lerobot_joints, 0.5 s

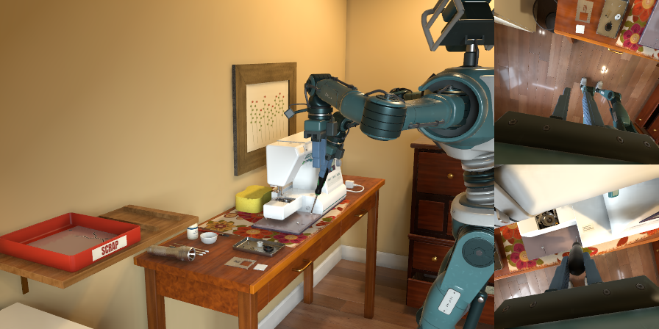R joints 82 35 -96 98 -116 74 -110, 522 -144 949, 30 -4 -95, -4 -100 2, 25. L joints 92 77 -80 123 97 -99 46, 358 328 1095, 1 0 -100, 1 -100 0, 24. Torso joints 469. Base. Camera -138 1598 1382, 48 -85 -21, -87 -49 -2
{"right_j1.pos": 81.6, "right_j2.pos": 35.4, "right_j3.pos": -96.4, "right_j4.pos": 98.0, "right_j5.pos": -115.9, "right_j6.pos": 74.5, "right_j7.pos": -110.3, "right_grip.pos": 23, "left_j1.pos": 91.9, "left_j2.pos": 77.2, "left_j3.pos": -80.0, "left_j4.pos": 122.5, "left_j5.pos": 96.7, "left_j6.pos": -99.3, "left_j7.pos": 46.3, "left_grip.pos": 22, "t1.pos": 468.7, "forward.pos": 0.0, "left.pos": 0.0, "turn_left.pos": 0.0}

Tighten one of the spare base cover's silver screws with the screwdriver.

{"right_j1.pos": 74.5, "right_j2.pos": 36.1, "right_j3.pos": -87.3, "right_j4.pos": 98.2, "right_j5.pos": -119.9, "right_j6.pos": 79.1, "right_j7.pos": -51.1, "right_grip.pos": 0, "left_j1.pos": 91.9, "left_j2.pos": 77.2, "left_j3.pos": -80.0, "left_j4.pos": 122.5, "left_j5.pos": 96.7, "left_j6.pos": -99.4, "left_j7.pos": 46.3, "left_grip.pos": 23, "t1.pos": 468.6, "forward.pos": 0.0, "left.pos": 0.0, "turn_left.pos": 0.0}
